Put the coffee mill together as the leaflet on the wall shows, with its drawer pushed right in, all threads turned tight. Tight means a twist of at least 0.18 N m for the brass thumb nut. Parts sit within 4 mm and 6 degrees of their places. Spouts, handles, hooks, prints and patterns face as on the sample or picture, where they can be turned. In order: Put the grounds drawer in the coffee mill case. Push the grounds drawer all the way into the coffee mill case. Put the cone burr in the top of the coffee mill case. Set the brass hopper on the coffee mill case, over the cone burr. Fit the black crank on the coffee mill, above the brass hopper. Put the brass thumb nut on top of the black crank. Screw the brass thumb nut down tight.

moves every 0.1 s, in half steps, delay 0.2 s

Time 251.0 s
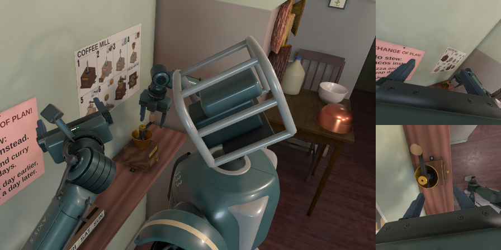C531 R484666521490599512596513474071e558637532 L447588404456507589585471544110e445634305

R531482468509500509500
R519490481505500505500
R509494491
R503498496500500500503
hold
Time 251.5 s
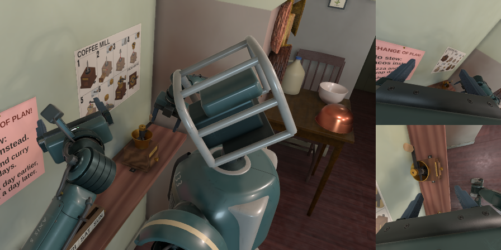C531 R495660509479595523594526477078e569632531 L447588404456507589585471544110e445634305

hold
hold
hold
hold
hold
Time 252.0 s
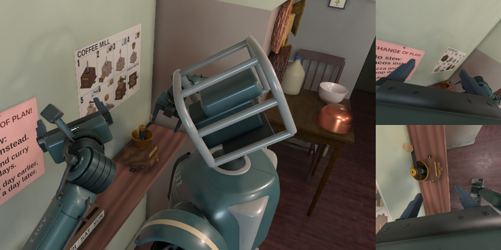C531 R495660509479595522594526477081e569632531 L447588404456507589585471544110e445634305

hold
hold
hold
hold
hold
